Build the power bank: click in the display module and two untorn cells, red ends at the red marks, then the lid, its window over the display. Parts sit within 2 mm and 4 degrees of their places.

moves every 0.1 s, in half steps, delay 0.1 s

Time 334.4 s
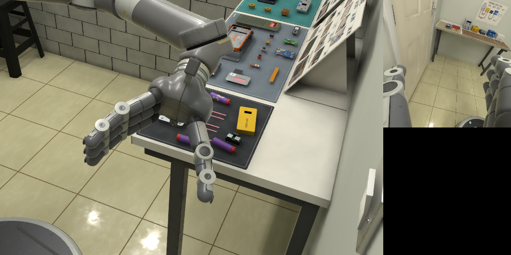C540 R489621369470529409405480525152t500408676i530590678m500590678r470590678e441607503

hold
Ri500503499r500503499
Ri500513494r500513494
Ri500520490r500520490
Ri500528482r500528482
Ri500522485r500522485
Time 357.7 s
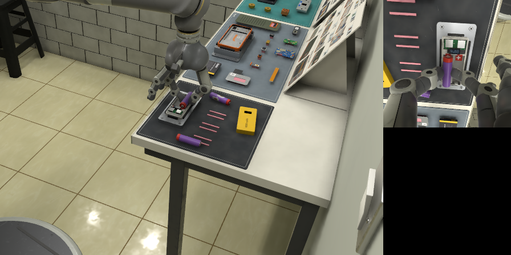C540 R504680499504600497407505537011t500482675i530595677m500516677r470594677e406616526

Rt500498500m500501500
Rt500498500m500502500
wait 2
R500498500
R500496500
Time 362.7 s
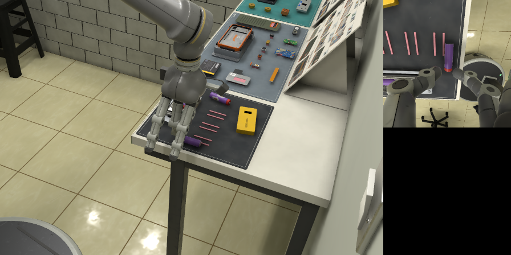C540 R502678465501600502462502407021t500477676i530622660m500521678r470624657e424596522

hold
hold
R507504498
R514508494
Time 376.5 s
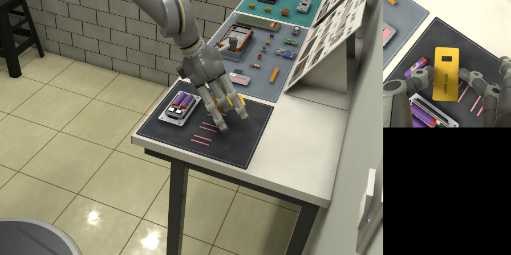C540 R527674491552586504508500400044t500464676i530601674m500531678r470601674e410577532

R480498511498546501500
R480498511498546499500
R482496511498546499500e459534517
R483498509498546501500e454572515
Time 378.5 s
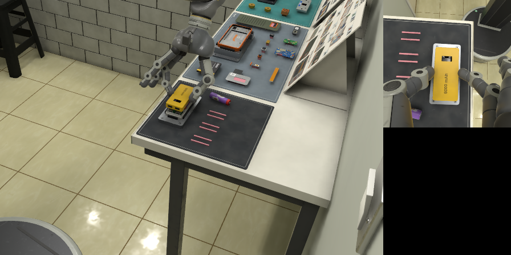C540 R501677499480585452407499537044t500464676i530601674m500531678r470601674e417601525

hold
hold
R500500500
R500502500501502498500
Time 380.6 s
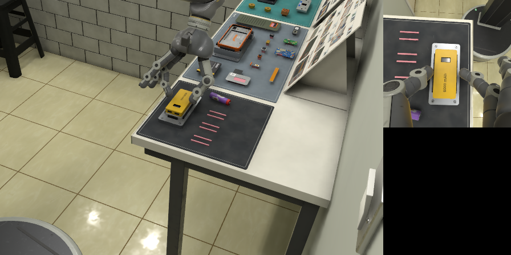C540 R500676499480586453407499538050t500461676i530602673m500534678r470602673e416601526

R464496516i500515489r500515489
R466502515i500510492r500510492
R476506510i500507494r500507494
R488508505i500504497r500505496
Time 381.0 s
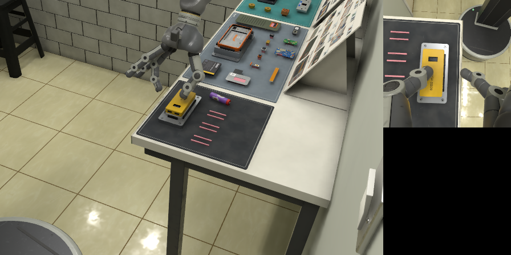C540 R492676502480586452407500538052t500461676i530621660m500536678r470621660e408601530

R495510503i500503498r500503498
R498510501
R498512501500500500500
R499516502
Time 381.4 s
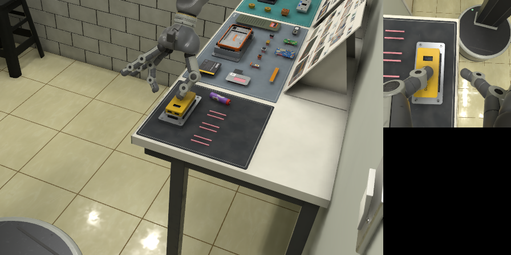C540 R491677503481586452407500538052t500461676i530625657m500536678r470625657e407602530

R500518500
R498518499
R498516501
Rt500499501
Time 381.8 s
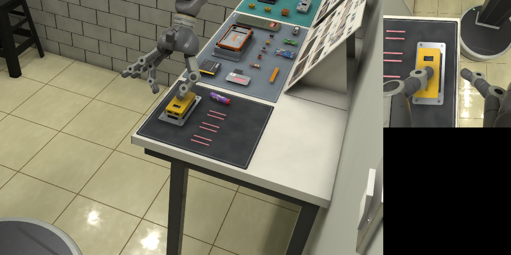C540 R491677502482585451407502538051t500462675i530625657m500536678r470625657e407603530

hold
R498516501
Rt500499502
R498514501t500494502m500505500
R498500501t500484501m500513500
R498482499t500472500m500521500
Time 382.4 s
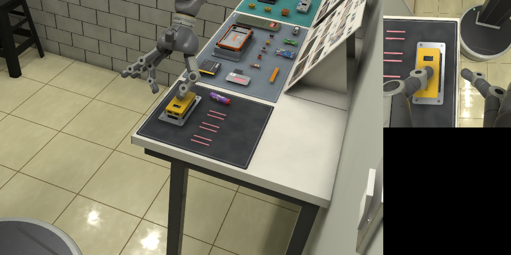C540 R491677503482585451408502538054t500461676i530625657m500538678r470625657e406603530

R499452498503496503500t500467499m500520500
R493428496504492501500t500484499
R483422495502482501500t500496499e460458523
R478428491502474501500t500504500e444466525
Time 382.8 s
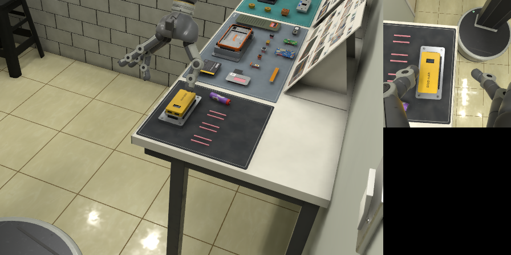C540 R490666502483586452406500533103t500433676i530625657m500559678r470625657e404596533

R471438487502468501500e432466525
R467446484502464501500
R469456486502466501500
R474466490502470501500
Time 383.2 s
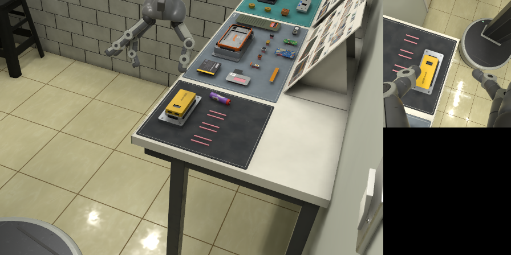C540 R483652499497588452400500506100t500437676i530625657m500560678r470625657e386587539

R483478493502480501500
R491484495500490500500
hold
hold
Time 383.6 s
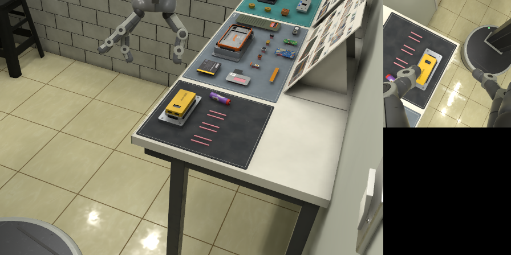C540 R481648498502588453400500495100t500437676i530625657m500560678r470625657e381584540

hold
R500500500500500500500
hold
hold
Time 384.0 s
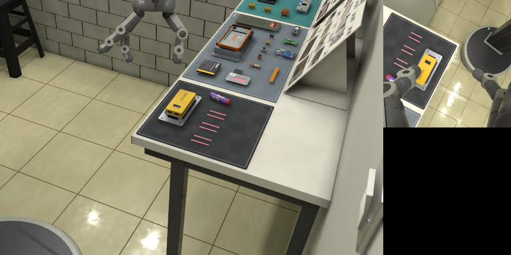C540 R481648498502588453400500495100t500437676i530625657m500560678r470625657e381584540

hold
hold
hold
hold
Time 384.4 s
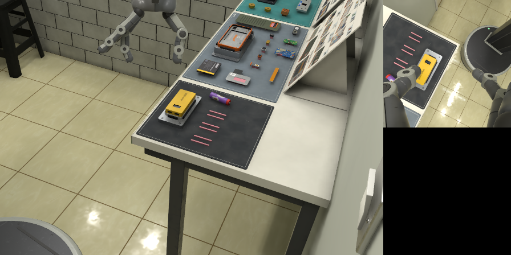C540 R481648498502588453400500495100t500437676i530625657m500560678r470625657e381584540

hold
hold
hold
hold
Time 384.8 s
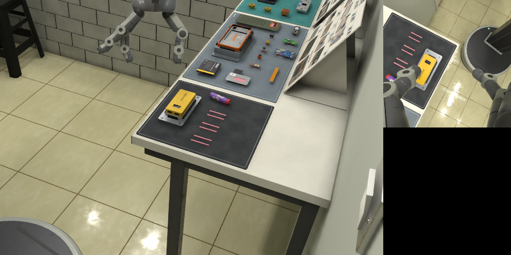C540 R481648498502588453400500495100t500437676i530625657m500560678r470625657e381584540

done
